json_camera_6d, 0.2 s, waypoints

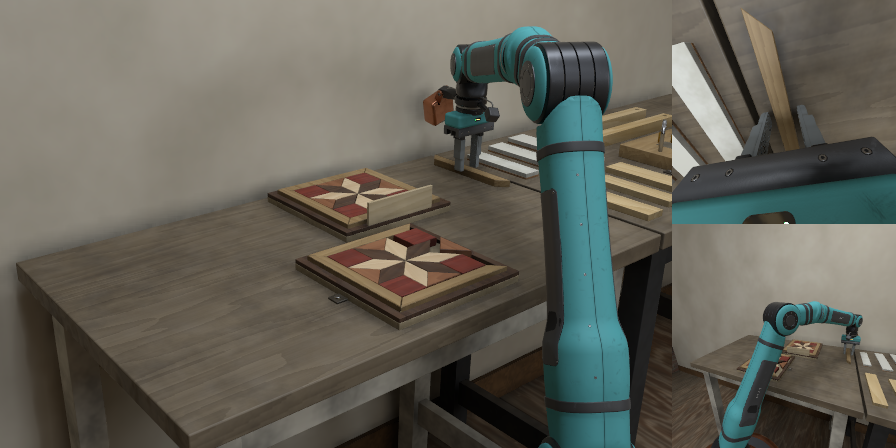R 294 -134 1874, 0 93 38, -79 23 -56, 37. Base. Camera 615, 0 -92 -38
{"arm": {"position": [0.294, -0.134, 1.874], "rotation": [0.609, 0.301, -0.734, -0.793, 0.227, -0.565], "gripper": 0.037}, "base": [0.000, 0.000, 0.000]}

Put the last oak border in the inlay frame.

{"arm": {"position": [0.294, -0.134, 1.874], "rotation": [0.609, 0.301, -0.734, -0.793, 0.227, -0.565], "gripper": 0.000}, "base": [0.000, 0.000, 0.000]}
